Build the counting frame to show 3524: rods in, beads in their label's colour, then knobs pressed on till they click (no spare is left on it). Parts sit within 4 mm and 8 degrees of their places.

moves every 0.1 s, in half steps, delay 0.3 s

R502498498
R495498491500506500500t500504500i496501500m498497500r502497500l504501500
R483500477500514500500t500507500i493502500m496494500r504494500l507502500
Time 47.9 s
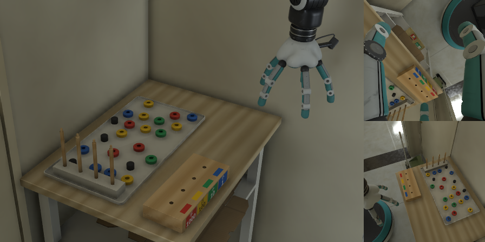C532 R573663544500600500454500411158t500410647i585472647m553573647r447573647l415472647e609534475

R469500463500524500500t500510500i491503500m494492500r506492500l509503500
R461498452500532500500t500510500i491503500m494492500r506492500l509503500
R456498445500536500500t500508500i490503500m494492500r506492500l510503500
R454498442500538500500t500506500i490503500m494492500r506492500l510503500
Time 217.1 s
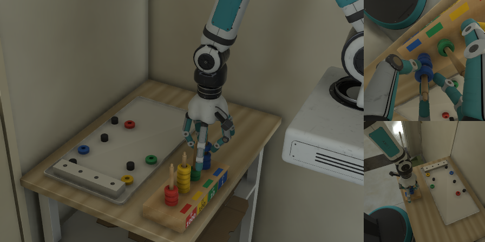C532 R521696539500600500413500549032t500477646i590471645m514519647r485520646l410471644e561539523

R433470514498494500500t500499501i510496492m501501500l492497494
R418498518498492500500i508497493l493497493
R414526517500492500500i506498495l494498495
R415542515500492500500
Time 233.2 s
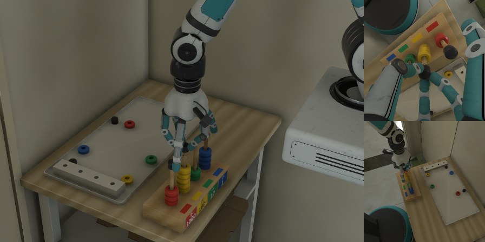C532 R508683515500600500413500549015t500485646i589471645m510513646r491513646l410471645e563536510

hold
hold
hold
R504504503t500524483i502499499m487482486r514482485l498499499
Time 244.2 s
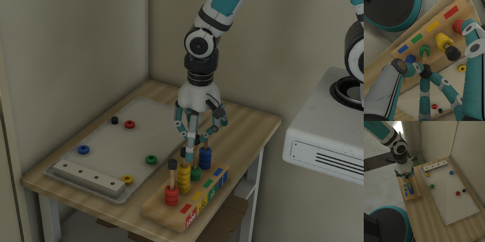C532 R515685528500600500413500550015t500484646i589471645m510514646r492512645l411471645e566535516

R504498501
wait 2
R504504501t501518489i502499499m489483488r508491493l498499499
R504510501t501526482m484477481r513484487l497499499
R504516501t501527481m484476480r513483487l499500500
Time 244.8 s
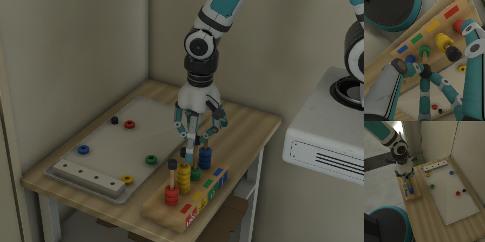C532 R515685528500600500413500550015t500484646i589471645m510514646r492512645l411471645e566535516

R506524501t501530477i499500500m482474477r515481484
R508530501t500533473m481474477r516476478l502501501
R508534499t500536469i499501501m479471474r518474475
R508534499t500535470
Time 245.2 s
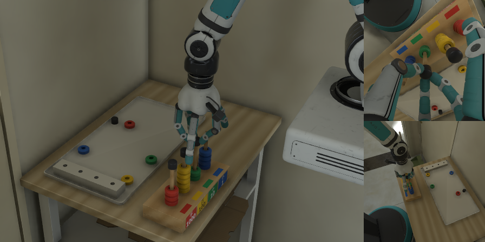C532 R515687528499600500413499550013t500486645i591470644m510513646r493511645l409470644e564536516

hold
Rl501500500
hold
R506530501t500533473i499500500m480472476r516475478
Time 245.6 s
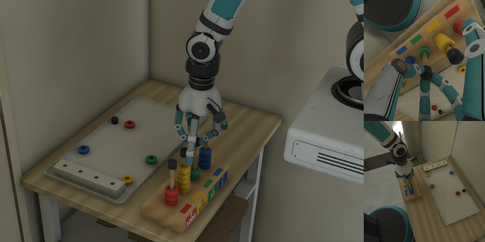C532 R515687528498600500413498550013t500487644i590471645m510514645r493511644l411471645e564536516

R504514503t500530477m482474479r515477481
R502498502t500528479m483476481r514479483
R502488502t500527480m484477482r513480484
R502480502t500526481m485478483r513481485
R502474500t500522486i499500501m487481487r510485489l501501501
R504476501t500518489m490485490r508488491
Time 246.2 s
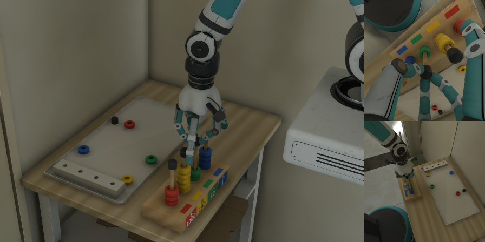C532 R515687528499600500413499550013t500486645i589471645m509514646r493511644l411471645e565536516

Rt500518489l501500500
Rt500518489i500500499m490485490r508488492
R502498502
hold
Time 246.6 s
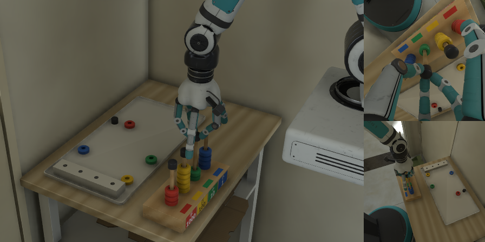C532 R515682528499600500413499550014t500485645i588471646m510514646r492511645l412472646e569534515

R502500500t500517490i501500500m491486491r508489492l499500500
R502512500t500515491m492487492r507490493
R502522500t500514492m492488493r506491494l499500500
R502522502t500513493m493489494r506492495
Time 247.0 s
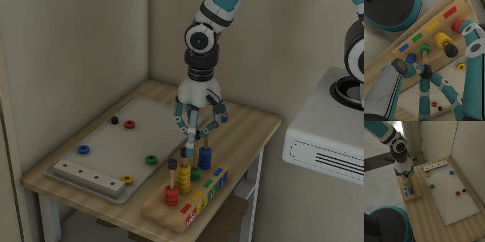C532 R515682528500600500413500550014t500485646i588471645m510514646r492511645l412471645e569534515

R502514502m493490494r505492495
R504508501t500512493r505493495
Rm494490494
Rt500513493m493489494r505492495
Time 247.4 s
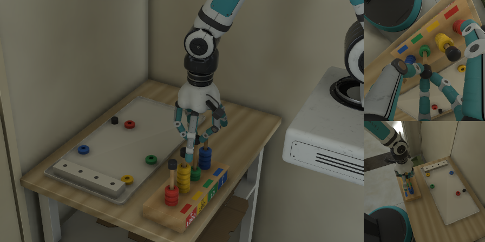C532 R515686528500600500413500550015t500485646i589471645m510515647r492512645l411471645e565536516

Rt500514492m492488493r506491494
Rt500511494m494490495r505493496
Rt500504498m498497498r502498498
Rt500499500m500501500r500501500
hold
Rt500499500m501500500r499501500
R502502502t500499500m501500500
R502498502t500497500m502502500r498502500
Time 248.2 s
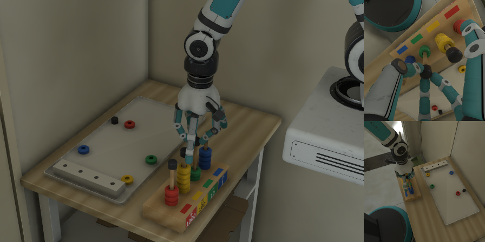C532 R515687528499600500413500550018t500484646i589471645m510516647r492513645l411471645e565536516

R502478502t500493499i508497496m504505499r496505500l492497496
R501460504t500494500i515495491r496505501l487496492
R489460521i518494488m502502500l487496492
R471474542500502500500i514495490r498502501l487496491
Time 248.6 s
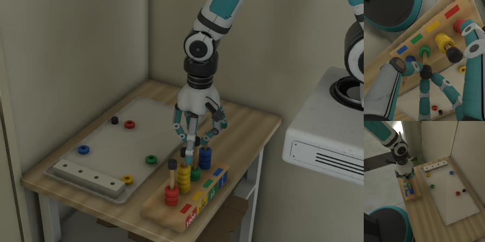C532 R515686528500600500413500550022t500481646i589471645m512517647r490514645l411471645e565536516

R452494563500504500500i510497492l490497493
R441508578500506500500i506498495m500499500l492497494
R439518584500506500500i504499497l494498495
R438522586500506500500
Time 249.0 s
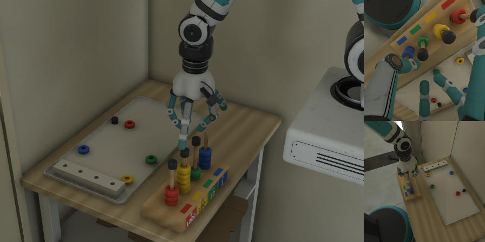C532 R509680536499600500414499551032t500476646i609465633m514520647r487519646l393465634e567535518

R439526584500506500500
R439528584502504500500
R439530582502504500500
R439532582502506502500
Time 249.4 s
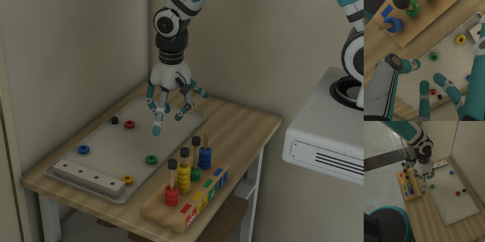C532 R495685554500600499417501555032t500476646i613463629m514520646r487519646l387463629e554544528

R439534582502506502500
R441534580500506502500
R441536580500506502500
R441540578502504500500
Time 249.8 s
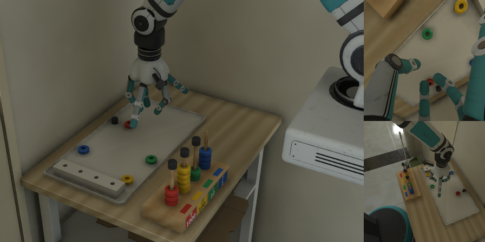C532 R481692572500600500419500558032t500476646i613463629m514520646r487519646l387463629e544557538

R441542578502504500500
R442544576502506502500
R446548573502506502500
R452548565502504502500
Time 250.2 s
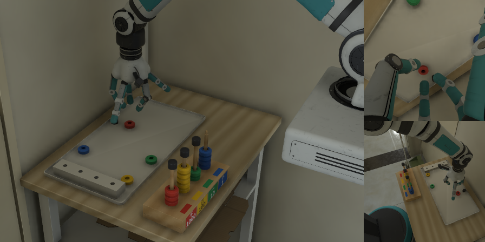C532 R469700587501600499421501561032t500476646i613463629m514520646r487519646l387463629e537569546

R464544547502504502500
R479538529
R492520513
R497504504
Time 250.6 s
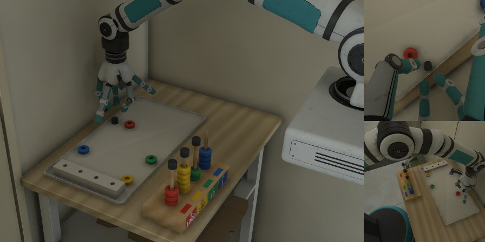C532 R457711603500600499423501564032t500476646i613463629m514520646r487519646l387463629e530597555

hold
hold
R502522500t500501500m499499500r500499500
R502542500t500502499m499498499r501498499
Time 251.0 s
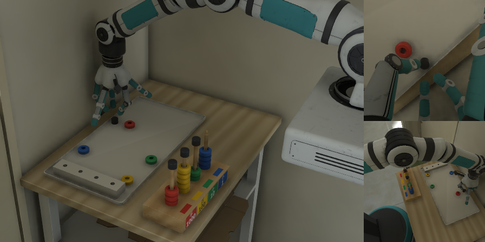C532 R455714605500600500423500564032t500476646i613463629m514520646r487519646l387463629e530601556

R502538498t500507497i498501502m496495497r504495497l502501502
R502516498t500501500i500500499m499499500r501500500l500500499
R505504491t500505498i499500501m497496498r503497498l501500501
R509500483t500509495i496501504m495493496r505493496l504501503
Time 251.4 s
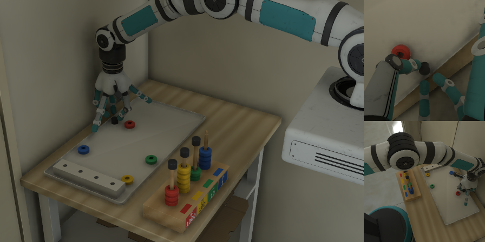C532 R455721605500600500423500564026t500479645i612464630m513518645r488517645l388463630e529607556

R507496479t500497502i501500499m501502502r498502502l499500499
R505496481m503504503
R504500488t500492504i503499497m504505503
R502502498t500497501
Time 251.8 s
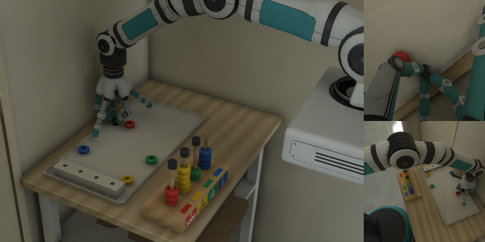C532 R456721602499600500423499564016t500484643i610464632m510513644r491513644l390464632e529604555

R502502502m501501500
hold
hold
hold
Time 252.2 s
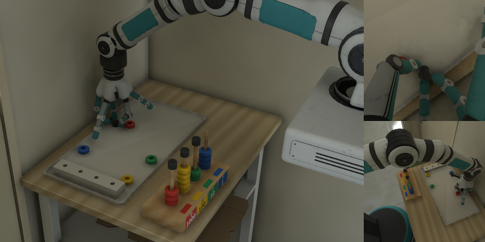C532 R456722601500600500423500564029t500477647i612464629m513518647r487518647l388464629e529603554

Rt500504500m498498500r502497500
Rt500505500m497497500r503495500
Rt500505500m497496500r503495500
Rt500505500m497496500r503496500
Rt500501500m500499500r501499499
Rt500506496i498501502m497496497r504495496l502500502
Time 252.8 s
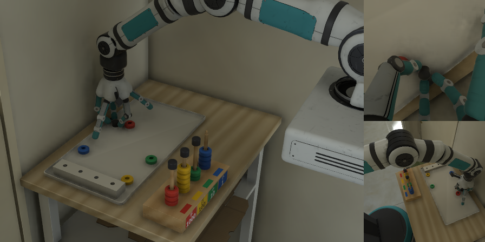C532 R456722601500600500423500564023t500481647i613464629m512516647r489515647l388464629e529603555

Rt500511494i494502505m495493495r507491494l505501505
Rt500513492m493491494r507489493l506502505
R502498500i494502505l506502505
Rt500512493i494502505l506502505
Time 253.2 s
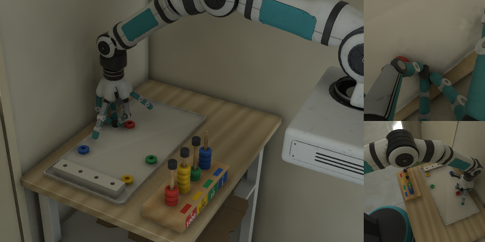C532 R456722601500600500423500564017t500484646i612464630m510514646r491513646l388464630e529603555

R507488495t500509495i494502505m495494496r505492495l506502505
R516472486i494502504l506502504
R531454472500498500500i494502504l505502503
R549446455498496500500i493502504l503501502
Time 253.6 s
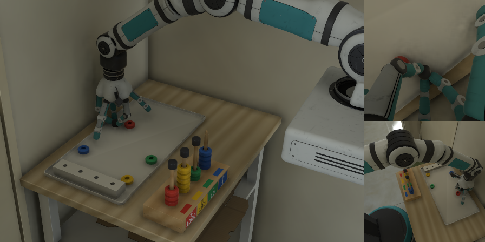C532 R457722601500600500423500564016t500485645i604466636m510513645r491513646l395466636e529602554

R561442443498494500500t500510495i493502504m495493496r506491495l506502503
R568444438500494500500i494502503l506502503
R571446436500494498500t500511494i495502503m494492495r507490494
R573448436500494498500t500513493i496501502m493491494r507488493l505502502
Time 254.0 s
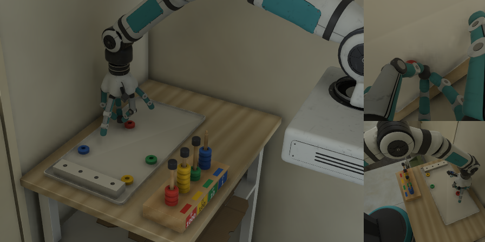C532 R464713594499600500422500563016t500484645i596469641m510513645r491513646l401468640e533582551

R571448434498494500500t500514492m493490494r508488492
R571450434498494500500
R573450434498496498500
R573452434498496498500
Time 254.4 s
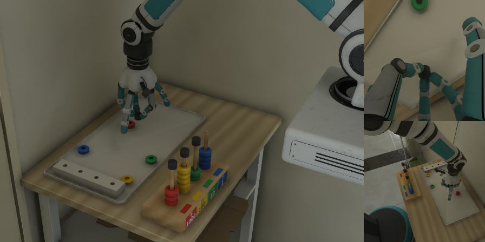C532 R477703581499600501420499560015t500484646i591471644m509513645r491513646l408470644e539567545

R573452434500494498500
R573452434500494500500
R573454432498494500500
R573456432498494498500
